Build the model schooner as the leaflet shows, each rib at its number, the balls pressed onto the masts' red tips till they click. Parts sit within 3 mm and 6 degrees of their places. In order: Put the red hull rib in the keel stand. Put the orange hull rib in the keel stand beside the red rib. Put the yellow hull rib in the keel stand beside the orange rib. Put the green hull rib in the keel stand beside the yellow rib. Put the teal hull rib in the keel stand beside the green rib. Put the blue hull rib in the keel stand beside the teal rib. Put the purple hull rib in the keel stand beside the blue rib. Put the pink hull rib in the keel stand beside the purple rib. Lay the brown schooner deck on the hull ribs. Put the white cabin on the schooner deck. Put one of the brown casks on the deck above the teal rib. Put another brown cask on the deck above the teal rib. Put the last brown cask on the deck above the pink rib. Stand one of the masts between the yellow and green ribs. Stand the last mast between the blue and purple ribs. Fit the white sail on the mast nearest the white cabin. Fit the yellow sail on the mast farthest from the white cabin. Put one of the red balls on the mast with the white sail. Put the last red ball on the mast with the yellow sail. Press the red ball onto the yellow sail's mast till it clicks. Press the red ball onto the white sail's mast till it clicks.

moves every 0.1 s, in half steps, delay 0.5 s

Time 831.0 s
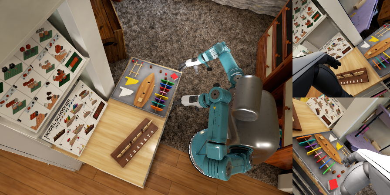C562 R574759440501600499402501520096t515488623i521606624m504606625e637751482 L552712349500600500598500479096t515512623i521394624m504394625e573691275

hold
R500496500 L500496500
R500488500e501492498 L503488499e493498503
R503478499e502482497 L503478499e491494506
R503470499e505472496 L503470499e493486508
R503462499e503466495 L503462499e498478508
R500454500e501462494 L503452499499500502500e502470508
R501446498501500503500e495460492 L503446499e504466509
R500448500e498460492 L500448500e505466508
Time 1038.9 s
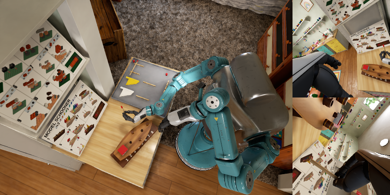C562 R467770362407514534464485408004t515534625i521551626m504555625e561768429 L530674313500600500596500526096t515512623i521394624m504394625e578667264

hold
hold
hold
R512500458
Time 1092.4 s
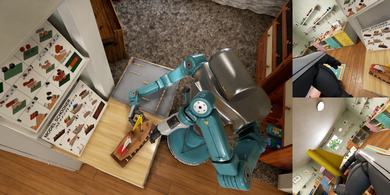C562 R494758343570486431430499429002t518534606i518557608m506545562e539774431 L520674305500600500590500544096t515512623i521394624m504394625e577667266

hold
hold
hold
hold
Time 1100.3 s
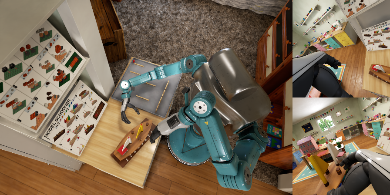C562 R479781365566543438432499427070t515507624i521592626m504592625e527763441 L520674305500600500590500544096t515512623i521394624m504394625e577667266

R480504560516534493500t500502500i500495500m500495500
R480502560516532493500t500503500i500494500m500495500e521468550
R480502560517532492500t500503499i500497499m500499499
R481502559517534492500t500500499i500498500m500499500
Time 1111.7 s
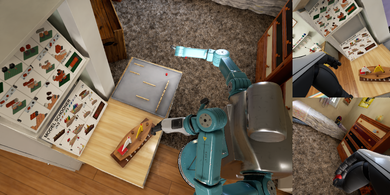C562 R582791502504598519583486554010t515534624i521558626m504559625e622732448 L524674305500600500600500493096t515512623i521394624m504394625e554667243

R445484443500460500500
R443482444500462500500
R443484444497462501500
R445484443497460501500
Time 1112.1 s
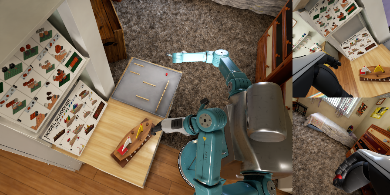C562 R567786487500598520566485574010t515534624i521558626m504559625e622733447 L524674305500600500600500493096t515512623i521394624m504394625e554667243

R445484443500460500500
R444482445500460500500
R444484445497460501500
R445484443497460501500e480502497
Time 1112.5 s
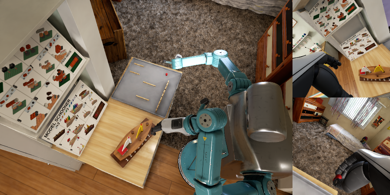C562 R555783475494598518542486589010t515534624i521558626m504559625e620733447 L524674305500600500600500493096t515512623i521394624m504394625e554667243

R445484443499460502500
R444482445500460500500
R445482443500460500500
R446482442499460502500
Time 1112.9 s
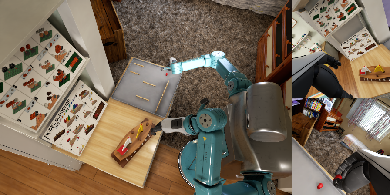C562 R543779463489598515515486598010t515534624i521558626m504559625e617735446 L524674305500600500600500493096t515512623i521394624m504394625e554667243

R446484442497460501500
R449484441498460499500
R450484439500460500500
R451482438499460502500
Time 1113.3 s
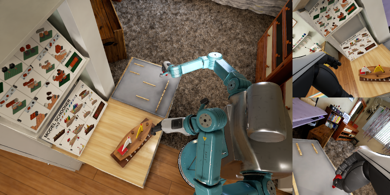C562 R532776451486598511486487598010t515534624i521558626m504559625e612736445 L524674305500600500600500493096t515512623i521394624m504394625e554667243

R455482435499460502500
R458482435499460502500
R458484435500460500500e470500489
R459484433498460499500
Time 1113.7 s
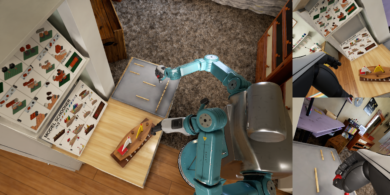C562 R522773439484598506461488591010t515534624i521558626m504559625e606739443 L524674305500600500600500493096t515512623i521394624m504394625e554667243

R462484432498460499500
R465484430499460502500
R466482428499462502500
R468482429500462500500
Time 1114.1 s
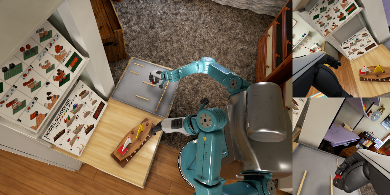C562 R511769424482598500434488574010t515534624i521558626m504559625e601741440 L524674305500600500600500493096t515512623i521394624m504394625e554667243

R469484427498460499500
R472484427498460499500t502510497
R475484426500460500500
R475484426499460502500
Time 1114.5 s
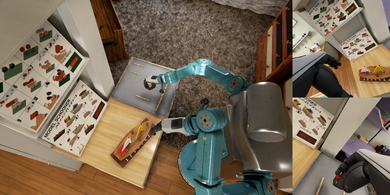C562 R504765409483598495415488552010t515534624i521558626m504559625e594741436 L524674305500600500600500493096t515512623i521394624m504394625e554667243

R473482425497460501500
R474482423498460499500
R476482424500460500500
R475484426500460500500
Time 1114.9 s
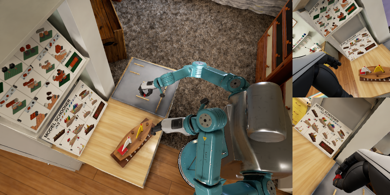C562 R497762393486598490404489525010t515534624i521558626m504559625e586742432 L524674305500600500600500493096t515512623i521394624m504394625e554667243

R475484426499460502500e459482463
R473484425499460502500
R474484423500460500500
R474484423498460499500
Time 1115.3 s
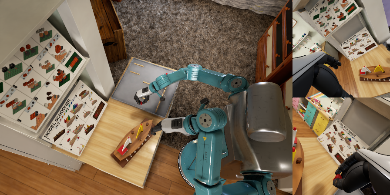C562 R492758377490598485401489497010t515534624i521558626m504559625e578741425 L524674305500600500600500493096t515512623i521394624m504394625e554667243

R474484423498462499500
R473484421500462500500
R472486415499460502500
R468490406499464502500
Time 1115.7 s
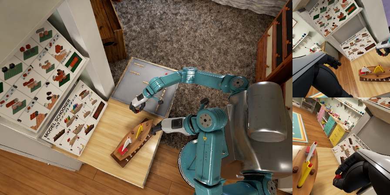C562 R487755361494598483406488468010t515534624i521558626m504559625e569738417 L524674305500600500600500493096t515512623i521394624m504394625e554667243

R467494405500470500500
R478498435500482500500
hold
hold
